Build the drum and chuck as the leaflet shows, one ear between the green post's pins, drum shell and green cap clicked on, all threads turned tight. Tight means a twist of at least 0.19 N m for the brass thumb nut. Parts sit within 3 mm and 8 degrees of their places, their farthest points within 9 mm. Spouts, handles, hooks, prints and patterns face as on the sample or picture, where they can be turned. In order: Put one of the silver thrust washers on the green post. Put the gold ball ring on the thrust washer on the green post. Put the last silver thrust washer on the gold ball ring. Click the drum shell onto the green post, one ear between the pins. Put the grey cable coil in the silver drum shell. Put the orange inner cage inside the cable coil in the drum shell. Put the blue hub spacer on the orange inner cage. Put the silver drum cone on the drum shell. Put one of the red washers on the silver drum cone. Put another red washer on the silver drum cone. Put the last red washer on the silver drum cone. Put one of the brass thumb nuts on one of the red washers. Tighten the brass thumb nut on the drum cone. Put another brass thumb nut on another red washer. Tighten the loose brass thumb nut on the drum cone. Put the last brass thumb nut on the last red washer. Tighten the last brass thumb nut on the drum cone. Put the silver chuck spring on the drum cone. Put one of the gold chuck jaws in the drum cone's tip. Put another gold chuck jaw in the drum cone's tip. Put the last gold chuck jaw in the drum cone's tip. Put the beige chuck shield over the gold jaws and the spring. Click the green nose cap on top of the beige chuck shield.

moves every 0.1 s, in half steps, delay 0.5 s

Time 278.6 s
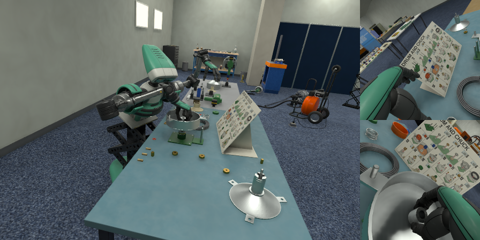C521 R514614544504600499597496524022t515527624i525565626m506564625r490543556l478541551e416592505 L563567639503598482433515572096t515512623i521394624m504394625r487393622l472396602e539588720

R497534501
R498520503t505531488i496480492m499487494
R498506503
R499496502
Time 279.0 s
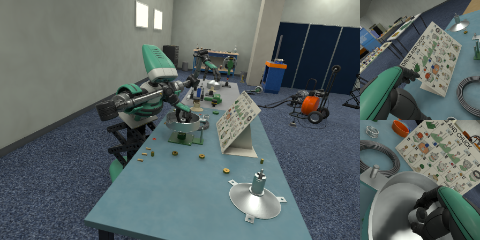C521 R514618544504600499597496524022t515527624i525565626m506564625r490543556l478541551e416593505 L563567639503598482433515572096t515512623i521394624m504394625r487393622l472396602e539588720

hold
hold
R497496501
R497502501
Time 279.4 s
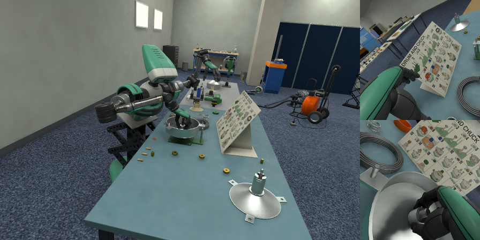C521 R514627544504600499597496524022t515527624i525565626m506564625r490543556l478541551e414595505 L563567639503598482433515572096t515512623i521394624m504394625r487393622l472396602e539588720

R497506501
R499510502
R499514502
R498516499
R498518499
hold
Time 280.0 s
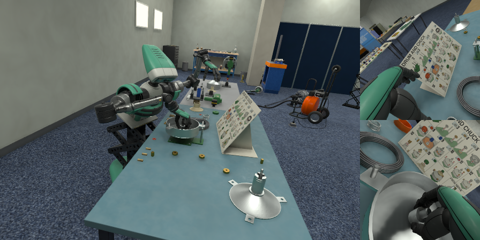C521 R514627544504600499597496524022t515527624i525565626m506564625r490543556l478541551e414596505 L563567639503598482433515572096t515512623i521394624m504394625r487393622l472396602e539588720

hold
R498520499t507531488
R497524501
Rt504532488i497484495
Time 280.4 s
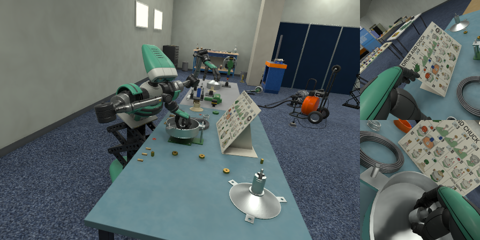C521 R514627545505600498597495524022t515527624i525564625m506564624r490543556l478541551e413596505 L563567639503598482433515572096t515512623i521394624m504394625r487393622l472396602e539588720

hold
hold
R498524499
R498528499
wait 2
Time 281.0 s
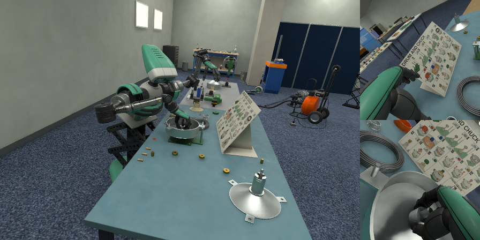C521 R514628545505600498597495524022t515527624i525564625m506563624r490543556l478541551e413596505 L563567639503598482433515572096t515512623i521394624m504394625r487393622l472396602e539588720

hold
R500520500
R500512500
R498504499
R497494501e497490501
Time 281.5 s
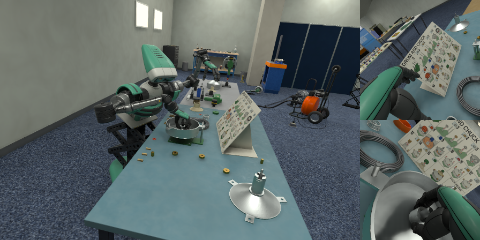C521 R514628545506600498597495524022t514528624i525565625m506564624r490543556l478541551e413596505 L563567640503598482433515572096t515512623i521394624m504394625r487393622l472396602e539588720

R499488502
R499484502
R499484502
hold
hold
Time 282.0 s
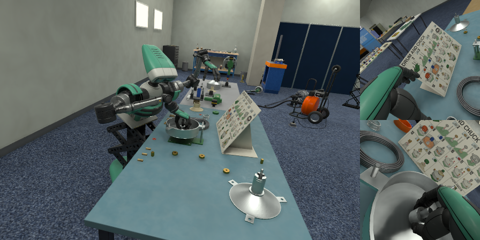C521 R514628545505600499597496524022t514527624i525565626m506564624r490543556l478541551e414596505 L563567639503598482433515572096t515512623i521394624m504394625r487393622l472396602e539588720

R500494500t502516495i498491497m500493497
R500496500t500501500i500499500m500499500
Rt500499500i500501500m500501500
Rt500499500i500502500m500502500
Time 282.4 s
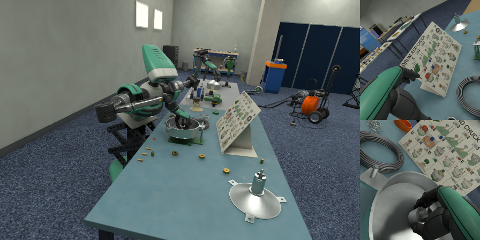C521 R514627544504600499597497524022t515528624i525565626m506564625r490543556l478541551e414595505 L563567639503598482433515572096t515512623i521394624m504394625r487393622l472396602e539588720

Rt500499500i500502500m500503500
Rt500498500i500503500m500503500
Rt500493499i500508499m500508500r500498503l500500502
Rt501492499i499509499m500509500r500497504l500499503
Rt501494500r500498506l501498506
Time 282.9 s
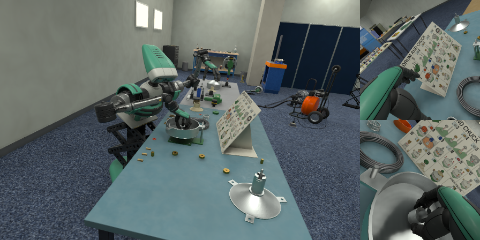C521 R515627544505600499597496524026t514525625i525566626m506565625r490543556l478541551e413595505 L563567639503598482433515572096t515512623i521394624m504394625r487393622l472396602e539588720

Ri499503500
Rl500500503
Ri500499500r500500502l500500502
Ri500499500r500500502l500500502
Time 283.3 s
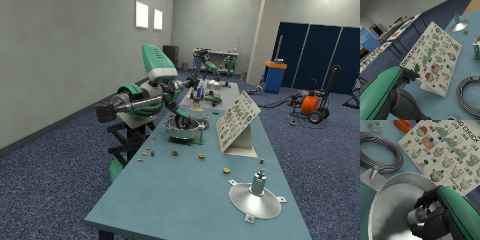C521 R514626544504600499597496524033t514523625i525570626m506569625r490542557l478541551e414595505 L563567639503598482433515572096t515512623i521394624m504394625r487393622l472396602e539588720

Rt500501500r500500502
Rr500500502
Rl501500501
hold
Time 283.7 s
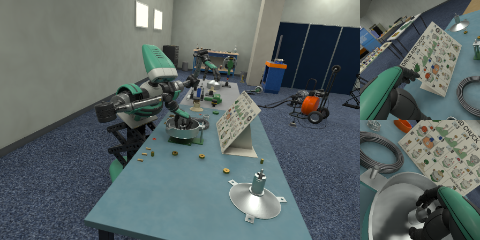C521 R514627544504600499597496524046t515517624i524577625m506576625r490540563l479539557e414595505 L563567639503598482433515572096t515512623i521394624m504394625r487393622l472396602e539588720

Lr500502500
Li501500500m501500500r500520501l501508504
Li502500500r501552487l503537506
Li502500500m502500500r502562458l507561486
Lr502542447l506554460
Lr502515460l505527455
Lr501502486l501504473
Lr500500498l500500491
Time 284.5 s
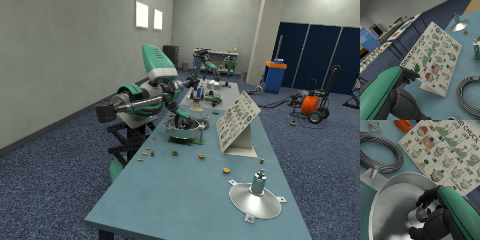C521 R514627544504600499597496524044t515517624i524576625m506577625r490540566l479539560e414595505 L563567639503598482433515572096t515512623i521394624m504394625r488395622l472396602e539588720

R499496502 L498502499t500498501i501506501m500503500r500500497l500500495
R499476502 L498510489t500492501i501511501m500508500
R499452502 L494524477500502500500t500489501i500514501m500512500
R500430500 L488544456503508499500t500488501i500512500m500512500
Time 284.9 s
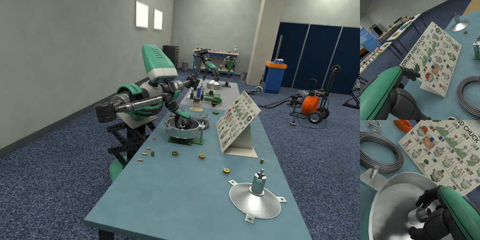C521 R514627544504600499597496524044t515517624i524576625m506577625r490540566l479539560e414595505 L563567639503598482433515572096t515512623i523394624m506394625r490460572l479462572e539588720

R500420500 L485562439506512499500t500488500i500511500m500512500
R497434498500502500500 L483572428506516499500t500488500i500511500m500512500
R490454493500504500500 L481576425506518499500t500488500i500511500m500512500
R467464473501514498500 L480576422508518498500t500489500i500505500m500511500
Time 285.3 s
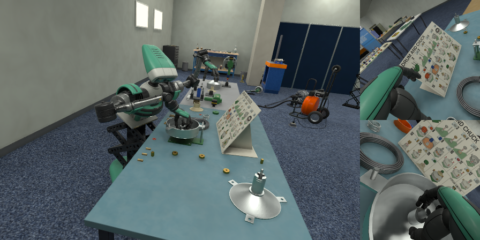C521 R514625545504600499597496524044t515517624i524576625m506577625r490540566l479539560e414595505 L563568638503598482433515572095t515509624i524401625m506397625r490460567l479461560e539588720

R441466451501524496500 L480576422508518498500t500496500i500504500m500505500
R424472437502532494500 L479576421507518500500t500497500m500503500
R418478433503536495500 L479576423507518500500e531490458
R416482432504536493500 L481578425507520500500t500491499i500505499m500506499r500499498l500499498
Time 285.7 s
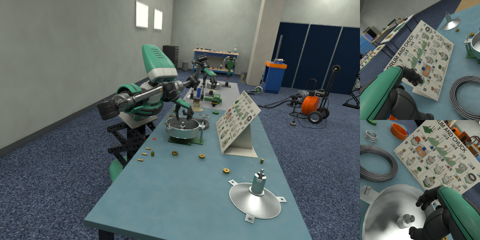C521 R514610544504600498597496523044t515517625i524576625m506577625r490540566l479539560e417591505 L560580626502599485439513578064t515494624i524416626m506413625r490460566l479461560e540589719

R416484432503536495500 L484578424506520499500t500499500i500501500m500501500r500499500l500499500
R416486432503536495500 L484580427507518500500t499500500i500499500
R417486430503538495500e425524551 L485578430507516500500t500503500r500500501
R416486432504538493500e438530550 L487572443504512501500t500501500e525506452
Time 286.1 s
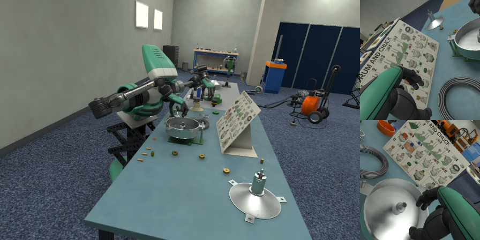C521 R503603535507600498599493508044t515517625i524576625m506577625r490540566l479539560e404591507 L556597610501600492450508586048t515485625i524423626m506422625r490460566l479461560e546588712

R416486432506536494500 L492564461e515508471
R418484433505536496500 L496546481498502499500
R420486437505534496500 L497532493
R430488443504524498500 L500516500500500500500
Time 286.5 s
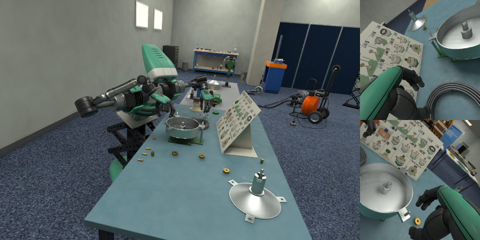C521 R486600521512599499597488480044t515517625i524576625m506577625r490540566l479539560e383595517 L552614594500600498463502593042t515482624i524425625m506425625r490459566l478461559e554587700

R440490453503514499500
R460494466
R476496479
R488496489
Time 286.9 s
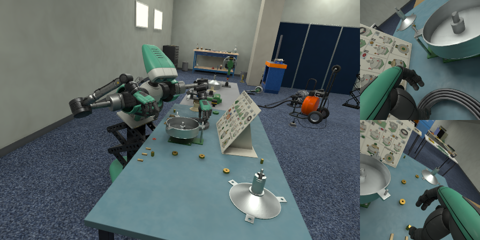C521 R468597506516599499587485454044t515517625i524576625m506577625r490540566l479539560e370601528 L550628584500600500469500595044t515483624i524424625m506424625r490459566l478460560e558589692

hold
hold
hold
R499500502
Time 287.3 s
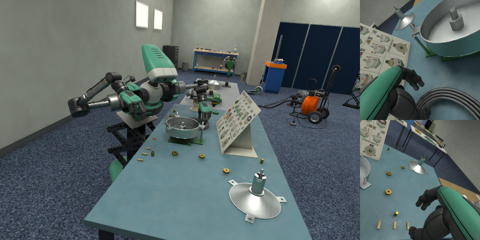C521 R455595496518598500581485443044t515517625i524576625m506577625r490540566l479539560e366603534 L550630584500600500469500595044t515483624i524424625m506424625r490459566l478460560e558590692

L500502500
L499510497
L501524496
L501538496
L501548496498500499500
L499538497
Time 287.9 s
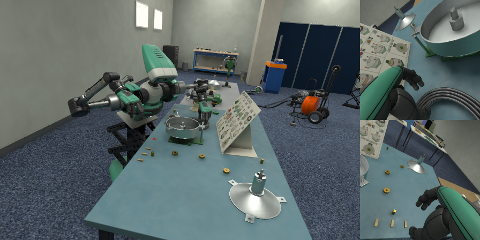C521 R454594495518598499581485443044t515517625i524576625m506577625r490540566l479539560e365603535 L550630584500600500469500595044t515483624i524424625m506424625r490459566l478460560e558590692

L500526500t500497500i500503500m500503500
L499514502t500495500i500505500m500505500
Lt500495500i500505500m500505500
Lt500495500i500505500m500505500
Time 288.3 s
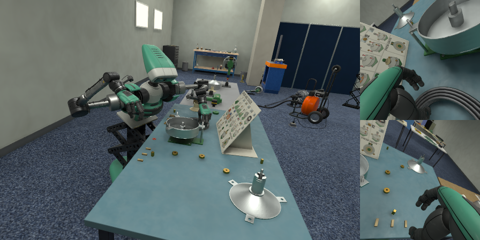C521 R454594495518598499581485443044t515517625i524576625m506577625r490540566l479539560e365603535 L550635584500600500469500595044t515483624i524424625m506424625r490459566l478460560e558592691

Lt500496500i500505500m500505500
Lt500496500i500505500m500505500
Lt500495500i500505500m500505500
Lt500495500i500505500m500505500
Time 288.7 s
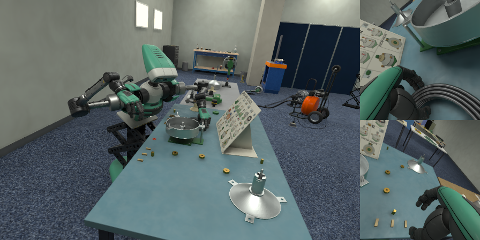C521 R454594495518598499581485443044t515517625i524576625m506577625r490540566l479539560e365603535 L550642583500600500469501595040t515481624i524426625m506426625r490459566l478460560e559594691

Lt500495500i500505500m500501500
Lt500495500i500506500
Lt500493498i499504499m500504498
L500502500t502478493i498510496m500511496r500500498l501500498
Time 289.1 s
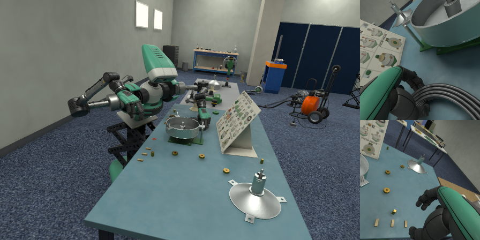C521 R454594495518598499581485443044t515517625i524576625m506577625r490540566l479539560e365603535 L550642583500600500469500595029t515477624i524432625m506433625r490459566l478460560e559594691

Lt504466486i497517493m499517493r500500497
L500498500t504463483i497518492m499517492l501500497
L499486502i497519493m499518492r500500497
L501470503496500499500r500500497l500500498
L499446504491500496500t505464484r500500497l500500498e492482519
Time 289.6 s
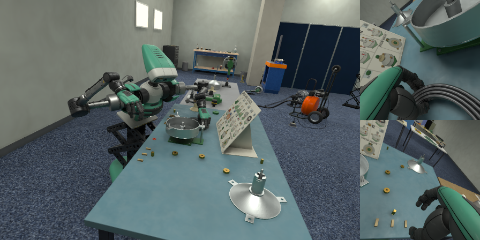C521 R454594495518598499581485443044t515517625i524576625m506577625r490540566l479539560e365603535 L550641583500600500469501595022t515473625i524437626m506436625r490459566l478460560e559594691

L497428508484500494500r500500497l500500498e487478527
L494418508480500494500
L495412511480500494500r500499497l500499498
L496414514480500494500
R500500500 L494416516480500494500
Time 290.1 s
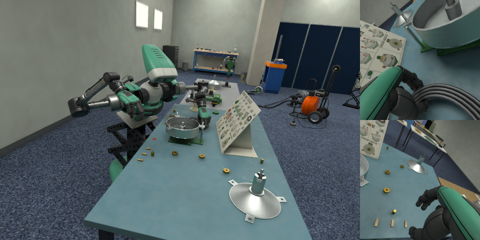C521 R454595495518598499581485443044t515517625i524576625m506577625r490540566l479539560e365603535 L550640583500600499469501595019t515471624i522437625m505437625r490460562l479460556e558594692

L492418519480500494500t504462483i499518493m500516493r499499498l500499498
L492420523480498494500
L489422527480498494500
L490422529480500494500
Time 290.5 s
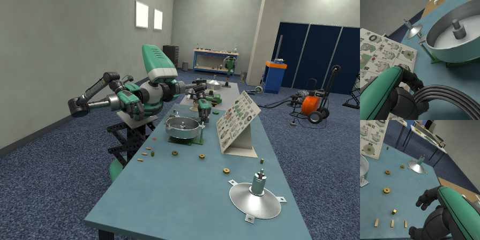C521 R454594495518598499581485443044t515517625i524576625m506577625r490540566l479539560e366603535 L549623585505599485469515594019t515472624i522438625m505438625r490460559l479460554e555590699

L489428527484500494500
L490434525488500497500i497515494m500514494r500499500
L492450519494500498500
L496464514498500499500
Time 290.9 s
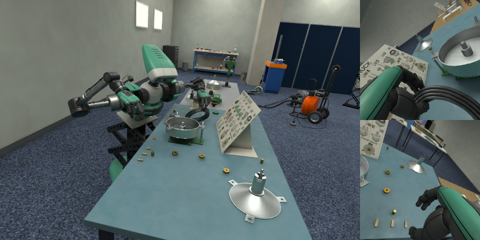C521 R454594495518598499581485443044t515517625i524576625m506577625r490540566l479539560e366603535 L548607589510595470470532590019t515473625i524439625m506439624r490458556l478459551e550590707

L498464506500502500500
L497458498502504501500
L487444477502510501500e523470465
L474434456502518501500e531454446
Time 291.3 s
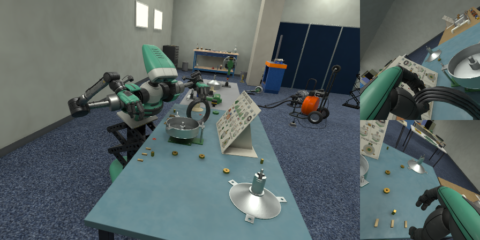C521 R454594495518598499581485443044t515517625i524576625m506577625r490540566l479539560e366603535 L547592594514589458472545585019t515474625i524440625m506439624r490458556l478458551e545590714

L463436437502524501500
L453444423502526501500
L449454415502526501500
L450460413502526501500
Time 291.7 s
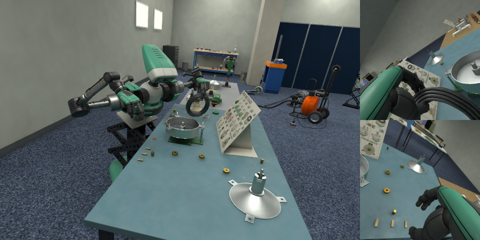C521 R454594495518598499581485443044t515517625i524576625m506577625r490540566l479539560e366603535 L546585595514589456473546584019t515474625i523440625m507440624r490458556l478458551e545589714

L451462412500526500500t504460482m498513495e518464401
L448462412500528500500e511468404
Re501504498 L448464412500528500500e504472404
L450468416500524500500e498478400
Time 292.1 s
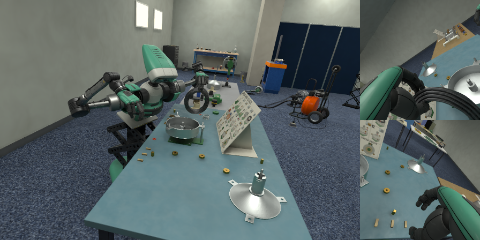C521 R454594495518598499581485443044t515517625i524576625m506577625r490540566l479539560e366603535 L538573582507589455487546588019t515474625i523440625m507440624r490458556l478458551e553580699

L455478427500518500500e492482415
L464486442500512500500e489484437
L479500467
L491510489
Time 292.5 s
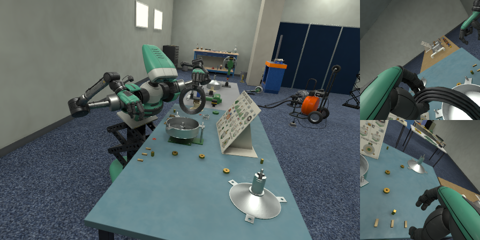C521 R454595495518598499581485443044t515517625i524576625m506577625r490540566l479539560e366603535 L529567565499589455503545589019t515474625i523440625m506439624r490458556l478458551e557572678

L497508501
hold
hold
hold
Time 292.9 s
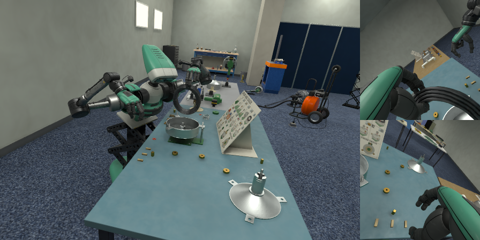C521 R454595494518598499581485443044t515517625i524576625m506577625r490540566l479539560e366603534 L518563547491589456517545587019t515474625i523440625m505440624r490458556l478458551e556568659

hold
Lt503460481m501512495
hold
hold
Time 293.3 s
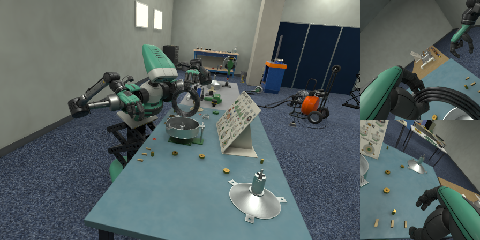C521 R454595495518598499581485443044t515517625i524576625m506577625r490540566l479539560e366603534 L516565543491589455518546587019t515474625i523440625m505440624r490458556l478458551e556569658

L497492505503500499500
Li498513495
L498492503
hold
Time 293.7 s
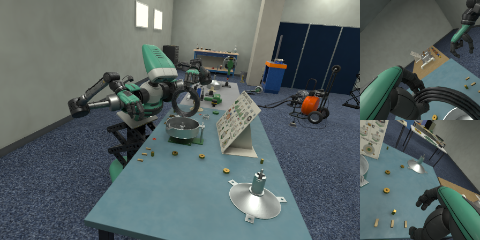C521 R454595494518598499581485443044t515517625i524576625m506577625r490540566l479539560e366603534 L516565544491589455518546587019t515474625i523440625m505440624r490458556l478458551e556569658

L499500504
L497514508
L496528509t506459481
L494538508
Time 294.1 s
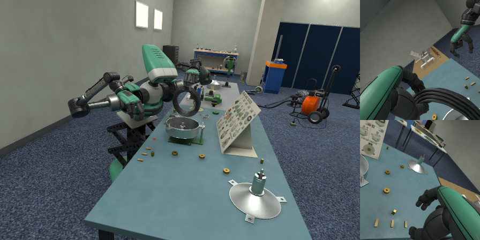C521 R454595495518598499581485443044t515517625i524576625m506577625r490540566l479539560e366603534 L516565544491589455518546587019t513474625i523440624m507439624r490458556l478458551e556569658

L496542507
L495544504e508516513
L497542498e506512509
L495540489e502506497
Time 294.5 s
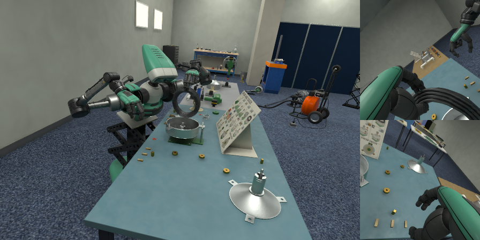C521 R454595494518598499581485443044t515517624i524576625m506577625r490540566l479539560e366603534 L516567544491589455518546587019t513474625i523440625m507439624r490458556l478458551e556570659

L493534481e503508485
L491526470e499504473
L490524464e495500468
L491526463e496504466
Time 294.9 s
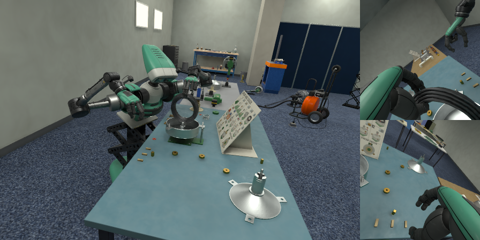C521 R454595494518598499581485443044t515517625i524576625m506577625r490540566l479539560e366603534 L515577545491589455518546587019t514474625i523440625m507439624r490458556l478458551e558574661

L492528466e497506469
L492534468e498508474
L492536473e498510477
L494538477e499512480
